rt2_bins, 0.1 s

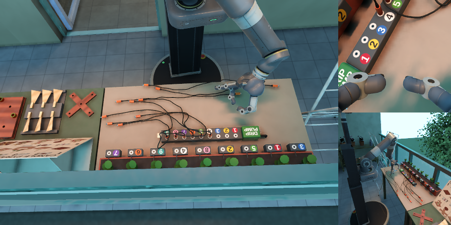R 558 127 93, 32 -44 -84, -93 -32 -19, 23, tips 0 -24 158, 30 123 159, 0 22 160, -30 123 159. Base. Camera 961 -172 1009, -42 0 -91, 13 99 -7

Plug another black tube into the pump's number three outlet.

0 120 134 128 142 132 123 217 128 128 128 128 128 128 128 128 128 128 128 128 128 128 128
